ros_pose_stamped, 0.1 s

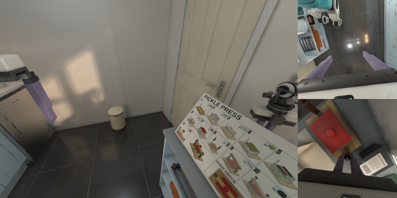R 527 -517 101, 0 0 -100, -40 -92 0, 22. L 361 356 331, 0 0 -100, -29 96 0, 128. Base. Camera 160 3 526, 86 3 -51, 3 -100 0
right_pose: {position: {x: 0.5272, y: -0.5169, z: 0.1015}, orientation: {x: -0.979, y: 0.202, z: -0.001, w: 0.001}}
right_gripper: {position: 0.0223}
left_pose: {position: {x: 0.3612, y: 0.3560, z: 0.3307}, orientation: {x: -0.147, y: 0.989, z: 0.000, w: 0.001}}
left_gripper: {position: 0.1280}
base: {forward: 0.0000, left: 0.0000, turn_left: 0.000}

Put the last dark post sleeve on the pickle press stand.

right_pose: {position: {x: 0.5273, y: -0.5170, z: 0.0979}, orientation: {x: -0.979, y: 0.202, z: -0.002, w: 0.001}}
right_gripper: {position: 0.0363}
left_pose: {position: {x: 0.3611, y: 0.3561, z: 0.3307}, orientation: {x: -0.147, y: 0.989, z: 0.000, w: 0.001}}
